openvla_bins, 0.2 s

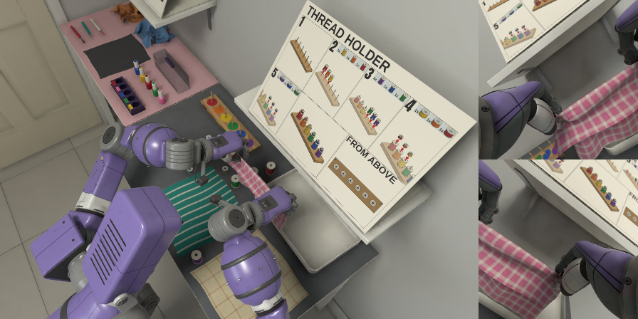R 111 126 960, 34 33 88, 76 -65 -5, 1, tips 15 41 123, 21 55 125, 4 58 124, -12 53 122. L 5 -7 1049, 34 33 88, -76 64 5, 0, tips 16 -40 124, 21 -55 125, 4 -55 125, -13 -51 121. Base. Camera 1081, 0 -56 -83

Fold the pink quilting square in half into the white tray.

128 128 128 128 128 128 1 128 128 128 128 128 128 128 128 128 128 128 128 128 128 128 128 128 128 0 128 128 128 128 128 128 128 128 128 128 128 128 128 128 128
